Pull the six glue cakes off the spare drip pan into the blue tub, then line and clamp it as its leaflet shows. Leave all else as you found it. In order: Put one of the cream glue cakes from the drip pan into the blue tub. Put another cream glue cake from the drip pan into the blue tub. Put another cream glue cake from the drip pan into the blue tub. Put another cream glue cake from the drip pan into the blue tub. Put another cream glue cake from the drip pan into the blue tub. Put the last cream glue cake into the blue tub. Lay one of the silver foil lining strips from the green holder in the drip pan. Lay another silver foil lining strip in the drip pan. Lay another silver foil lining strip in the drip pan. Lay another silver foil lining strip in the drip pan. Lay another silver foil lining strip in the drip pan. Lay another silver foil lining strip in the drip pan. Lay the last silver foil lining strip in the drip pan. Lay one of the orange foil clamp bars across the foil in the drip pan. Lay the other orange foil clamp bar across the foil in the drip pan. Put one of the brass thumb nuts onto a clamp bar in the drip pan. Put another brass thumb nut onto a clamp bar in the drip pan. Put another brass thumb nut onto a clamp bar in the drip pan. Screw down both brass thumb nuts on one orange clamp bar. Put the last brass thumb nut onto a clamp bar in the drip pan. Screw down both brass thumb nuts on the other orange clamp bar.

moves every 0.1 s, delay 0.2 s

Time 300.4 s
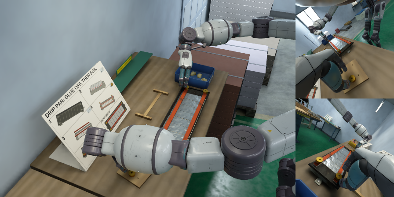C539 R549716554494596473477472407034t522531653i529585655m506586655e663669619 L481722422501600501437501422032t521469653i530416655m506416654e566649378

hold
hold
hold
hold
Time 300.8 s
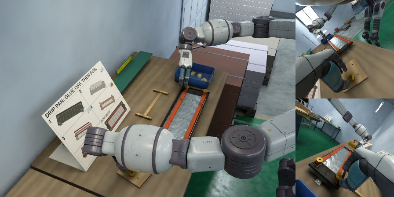C539 R550716554494596473477472407034t522531653i529585655m506586655e663669618 L481721422500600500437500422032t521469653i530416655m506416654e566649378

hold
L500499499
hold
hold
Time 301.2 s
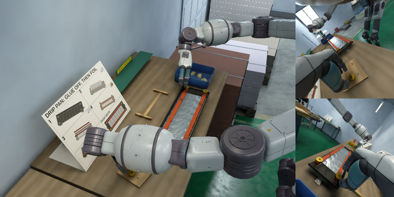C539 R550716554494596473477472407034t522531653i529585655m506586655e663669618 L481722422500600500437500422032t521469653i530416655m506416654e566649378

hold
L504509496
L508516493
L506517493
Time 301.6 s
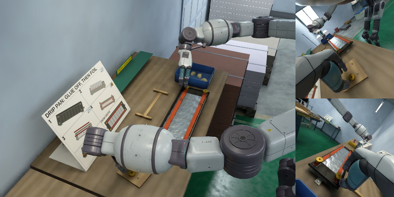C539 R550716554494596473477472407034t522531653i529585655m506586655e663669618 L481722422500600500437500422032t521469653i530416655m506416654e566649378

L502514497
L501513500
L500512501
L500507500
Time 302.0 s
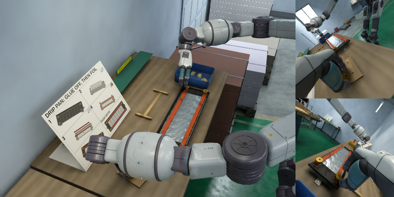C539 R550716554494596473477472407034t522531653i529585655m506586655e663669618 L483729419500600500437500422032t521469653i530416655m506416654e567652376

hold
hold
L500500500t500498500i500501500m500502500
Lt500495500i500505500m500505500
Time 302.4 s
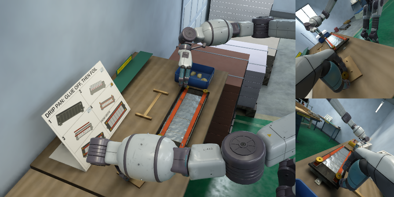C539 R550716554494596473477472407034t522531653i529585655m506586655e663669618 L483731419500600500437500422032t521469653i530416655m506416654e567654377

hold
Lt500496500i500505500m500505500
Lt500496500i500505500m500505500
Lt500501500i500500499m500505500
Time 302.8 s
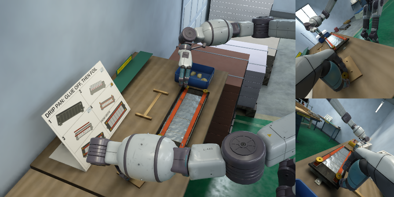C539 R550716554494596473477472407034t522531653i529585655m506586655e663669618 L483731420500600500437500422024t521465653i530420655m506420654e567654377

Li500499500m500505500
Lm500505500
Lt500496500i500501500m500500499
Lt501492499i500505499m500500499
